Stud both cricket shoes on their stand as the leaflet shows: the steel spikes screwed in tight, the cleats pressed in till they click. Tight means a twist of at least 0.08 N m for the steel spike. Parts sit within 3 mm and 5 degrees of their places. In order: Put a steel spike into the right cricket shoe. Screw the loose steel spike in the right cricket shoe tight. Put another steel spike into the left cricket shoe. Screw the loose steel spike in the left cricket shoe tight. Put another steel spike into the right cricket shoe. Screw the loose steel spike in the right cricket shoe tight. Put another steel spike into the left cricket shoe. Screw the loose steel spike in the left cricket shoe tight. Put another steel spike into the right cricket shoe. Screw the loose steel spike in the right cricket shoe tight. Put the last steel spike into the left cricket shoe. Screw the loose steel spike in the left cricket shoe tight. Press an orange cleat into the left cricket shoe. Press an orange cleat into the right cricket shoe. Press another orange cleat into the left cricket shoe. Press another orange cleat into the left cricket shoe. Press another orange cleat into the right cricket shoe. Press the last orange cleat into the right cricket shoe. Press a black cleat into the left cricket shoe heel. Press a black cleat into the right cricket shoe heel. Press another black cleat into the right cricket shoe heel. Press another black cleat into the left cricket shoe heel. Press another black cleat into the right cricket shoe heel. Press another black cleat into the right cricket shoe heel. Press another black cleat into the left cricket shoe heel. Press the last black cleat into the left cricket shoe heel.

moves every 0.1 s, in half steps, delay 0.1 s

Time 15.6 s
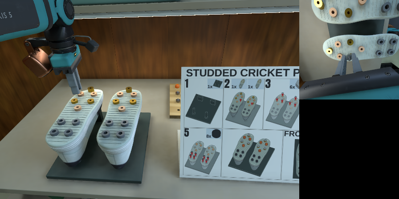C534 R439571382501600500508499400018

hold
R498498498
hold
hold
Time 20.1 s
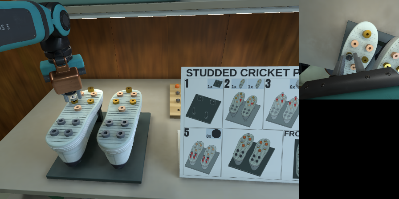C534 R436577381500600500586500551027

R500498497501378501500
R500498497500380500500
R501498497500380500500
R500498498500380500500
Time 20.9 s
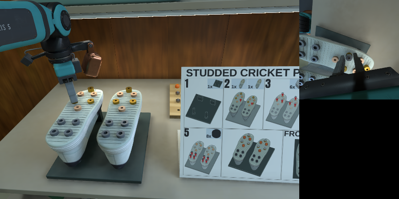C534 R436577381500600499445500584027

R500498497500380500500
R499498498500380500500
R501498497503378501500
R500498498502378500500
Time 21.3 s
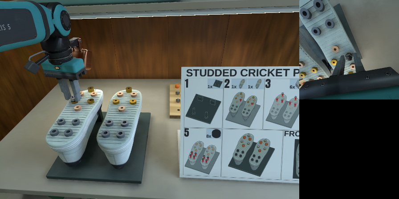C534 R436577381500600499402500519027

R500498498500380500500
R500498498500380500500
R501498498500380500500
R501498498500378500500
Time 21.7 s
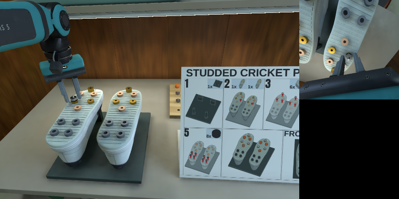C534 R436577381500600500418500442027

R499498499500378500500
R499500498500378500500
R499498498500380500500
R502498498500380500500
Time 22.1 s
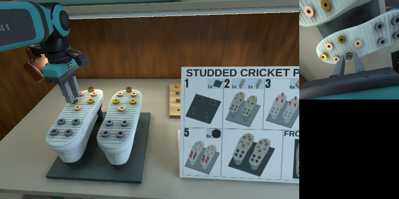C534 R436577381500600500485500401027

R502498498498380500500
R501498498498386499500
R498498499500424500500
R498498499500466500500
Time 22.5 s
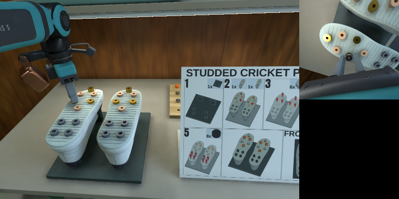C534 R436577381500600500560500420027

hold
hold
hold
hold
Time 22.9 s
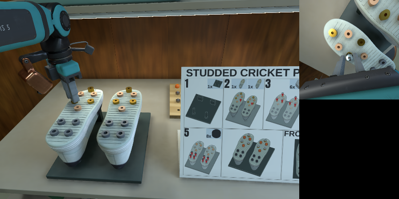C534 R436577381500600500571500430027

hold
R503498497
hold
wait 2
R500498497500544500486
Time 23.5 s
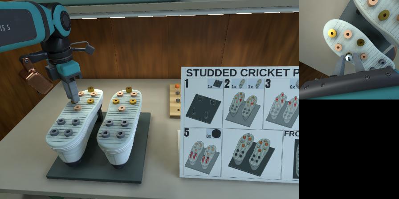C534 R436577381500600500571500430027

R500498497500588500500
R500498497500616500500
R499498497500622500500
R501498498500622500500
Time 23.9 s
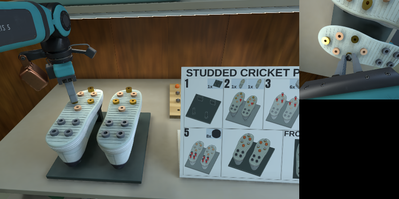C534 R436577381500600500533500406018

R500498498500622500492
R500498498502622500500
R499498498502622499504
R501498497500620500500
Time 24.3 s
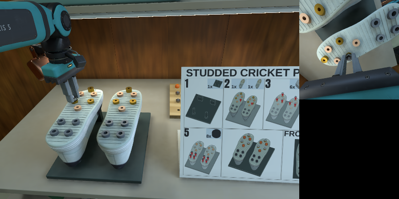C534 R436577381500600499454500411018

R500498497500620500500
R500498497500620500500
R499498497501622498500
R501498498500622500500
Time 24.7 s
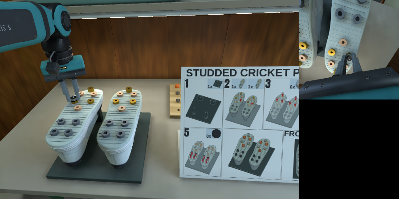C534 R436577381500600500404500471018

R500498498500622500500
R500498498500620500500
R499498498499620498500
R501498497500620500500
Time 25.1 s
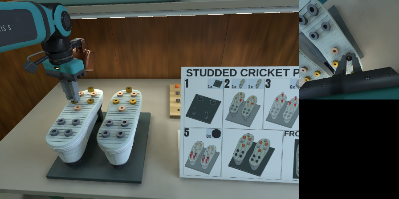C534 R436577381499600500413500549018

R500498497500622500500
R500498497500622500500
R499498497498622499500
R500498498498620500500
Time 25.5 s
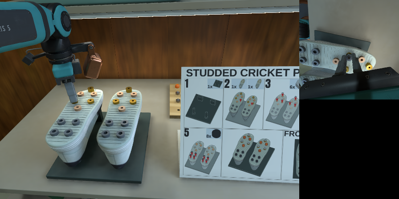C534 R436577381500600500476499597018

R500498498500620500500
R500498498500620500500
R499498498500622500500
R501498497498622501500
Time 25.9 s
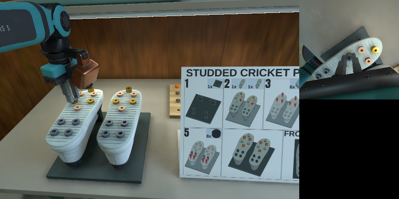C534 R436577381500600501553499585018

R500498497499614501500
R500498497499576502500
R499498497500534500500
hold
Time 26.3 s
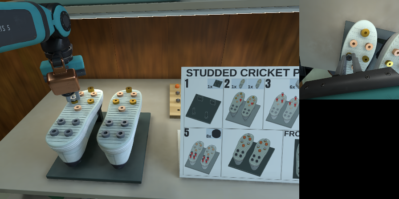C534 R436577381500600500595500530018

hold
hold
R501498498500456500510
R501498498500410500509
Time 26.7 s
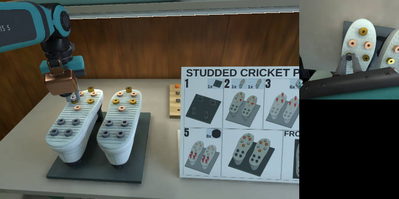C534 R436577381500600500596500528018

R501498498500382500500
R499498497500380500500
R500498497500380500500
R500498497500378500500
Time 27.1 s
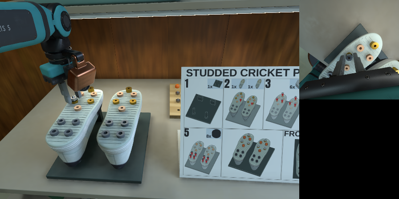C534 R436577381500600500551500586027

R499498498500378500500
R500496498500378500500
R500496498502380500500
R500498498502380500500
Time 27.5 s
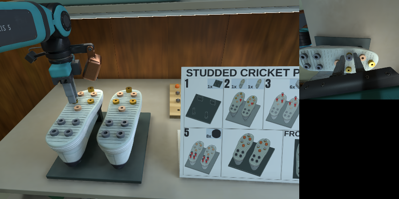C534 R436577381500600499473501596027

R501498498500380500500
R501498498500378500500
R500498497500378500500
R501498497501380502500
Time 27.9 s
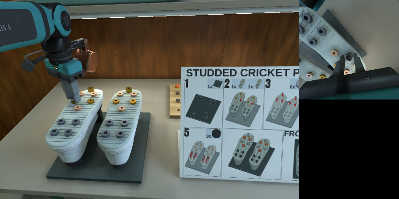C534 R436577381500600499412500547027

R499498498500380500500
R500498498500380500500
R500498498500378500500
R500498498500378500500
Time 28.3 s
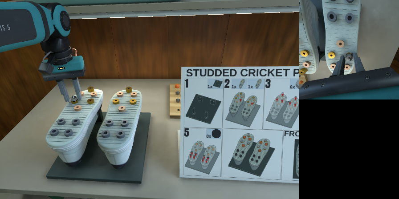C534 R436577381501600499405500469027

R501498498500378500500
R501498498500380500500
R500498497500380500500
R499498498500380500500
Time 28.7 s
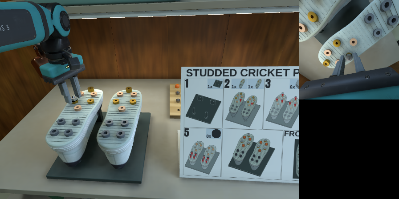C534 R436577381501600500456500410027

R499498498500378500500
R500498500498378500500
R500498498498380500500
R501498498500388500500
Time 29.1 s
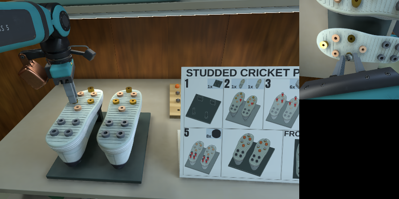C534 R436577381501600500535500406027

R501498498500424500500
hold
R499498499500492500500
R500498497
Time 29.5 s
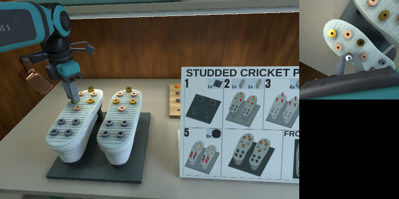C534 R436577381500600500571500430027

hold
hold
R499498499500546500486
R499498499500590500500
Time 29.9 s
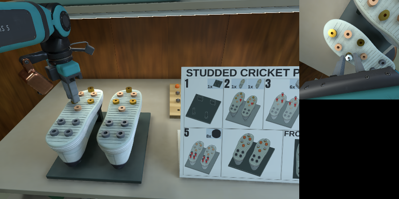C534 R436577381500600500570500429023

R500498497500618500500
R501498498500620500500
R501498498499622502493
R500498498500622502504
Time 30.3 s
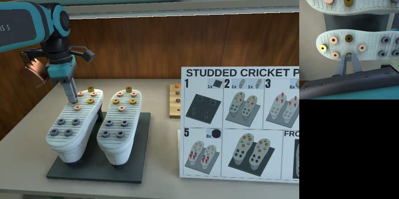C534 R436577381501600500503500400018

R500498498500622500500
R501498498500620500500
R501498497502620499500
R500498497502622499500
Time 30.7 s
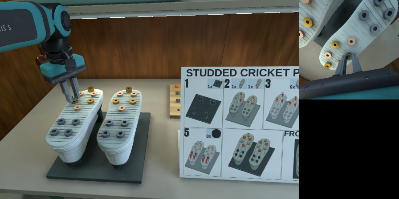C534 R436577381500600500430499429018

R500498497500622500500
R499498497500622500500
R501498496500620500500
R500498496500620500500
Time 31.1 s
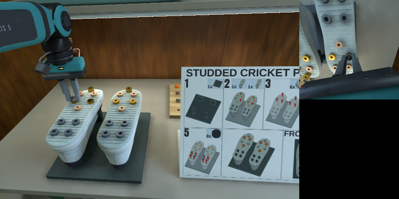C534 R436577381500600500400500502018

R500498496500620500500
R499498496500622500500
R501496497498622501500
R500496497498622501500
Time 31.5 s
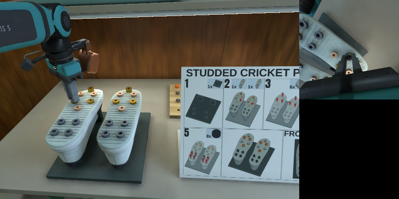C534 R436578381500600500432500573018

R500496497500620500500
R499496497500620500500
R499496498498622500500
R500496498498622500500
